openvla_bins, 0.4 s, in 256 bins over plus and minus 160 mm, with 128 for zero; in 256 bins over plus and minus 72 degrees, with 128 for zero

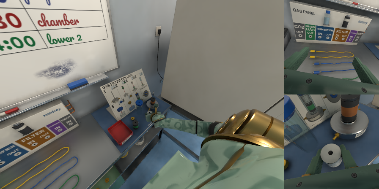R 60 156 781, -22 -3 97, 96 -19 21, 41. L -514 396 223, -47 -29 83, 87 -32 38, 110. Base. Head -37 40. Camera 659, 0 -77 -64

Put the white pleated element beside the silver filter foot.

128 133 132 128 128 128 84 128 128 128 128 128 128 255 128 128 128 128 128
